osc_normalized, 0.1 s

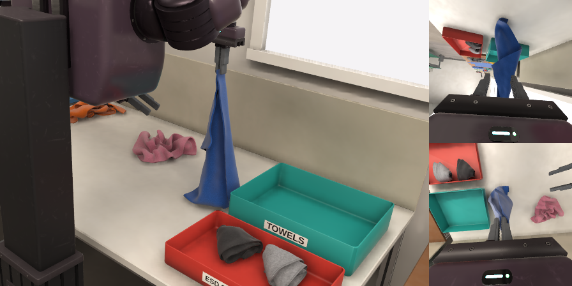R 461 -32 1238, 2 0 -100, 0 100 0, 4. L 395 166 1085, 22 -86 -46, 97 25 1, 46. Base. Camera -576 -760 1551, 75 53 -39, 60 -80 8

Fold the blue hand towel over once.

[0.027, 0.016, -0.003, -0.005, -0.012, 0.002, 0.97, -0.024, -0.042, -0.009, -0.006, -0.003, 0.104, 0.17, 0.000, 0.000, 0.000]
